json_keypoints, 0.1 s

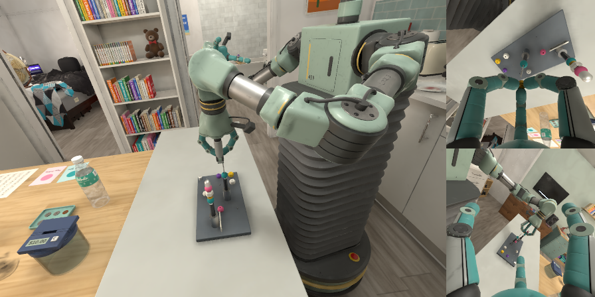R 397 -148 377, -10 99 -7, 98 11 13, 142, tips 0 -82 147, 71 41 147, -71 41 147. L 530 176 179, -3 -15 -99, 19 97 -15, 9, tips 0 14 132, 10 -5 132, -11 -5 132. Base. Camera 611 660 492, -16 -85 -51, -96 25 -11
{"right": {"points": [409.5, -267.3, 385.3, 317.4, -157.3, 366.2, 477.0, -139.2, 387.8], "thumb": [0.0, -81.8, 146.7], "index": [70.7, 40.8, 146.7], "middle": [-70.7, 40.8, 146.7]}, "left": {"points": [533.3, 194.7, 297.9, 532.9, 190.6, 177.1, 527.4, 162.4, 181.6], "thumb": [0.0, 14.1, 132.2], "index": [10.2, -5.4, 131.9], "middle": [-10.8, -5.2, 132.3]}, "base": [0.0, 0.0, 0.000]}

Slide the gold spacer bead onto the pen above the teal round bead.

{"right": {"points": [409.4, -267.1, 385.5, 317.3, -157.1, 366.1, 476.9, -139.0, 387.9]}, "left": {"points": [529.5, 196.1, 291.6, 528.2, 187.5, 171.5, 524.4, 168.1, 174.6], "thumb": [0.0, 7.1, 127.2], "index": [4.0, -0.7, 126.9], "middle": [-4.4, 1.0, 127.2]}, "base": [-0.1, 0.0, 0.000]}
